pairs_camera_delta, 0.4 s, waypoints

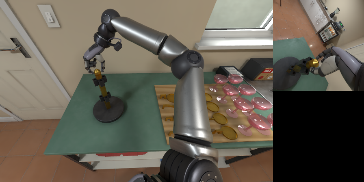R -173 -88 471, 0 69 72, -94 24 -23, 19, tips 12 17 104, 14 59 105, 5 37 64, -8 34 56. Base. Head -37 46. Camera 576, 0 -69 -72

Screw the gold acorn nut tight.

position x=+0 y=-1 z=-1 grip=-15 thumb thumb_x=-13 thumb_y=+11 thumb_z=+0 index index_x=+12 index_y=-11 index_z=-1 middle middle_x=+0 middle_y=+0 middle_z=-1 ring ring_x=+0 ring_y=+0 ring_z=+0 | base forward=+1 left=+0 turn_left=+0.1
